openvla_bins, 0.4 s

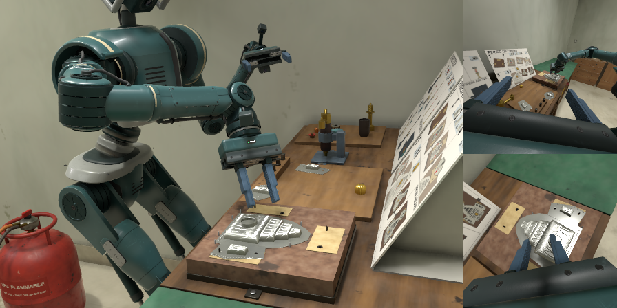R 58 84 869, 24 92 -29, -94 15 -29, 38. L 110 -267 1349, 14 36 -92, -97 22 -6, 110. Base. Camera 448, -7 -95 -31

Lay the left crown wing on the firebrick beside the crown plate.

144 119 160 123 74 109 88 128 128 128 128 128 128 255 128 128 128
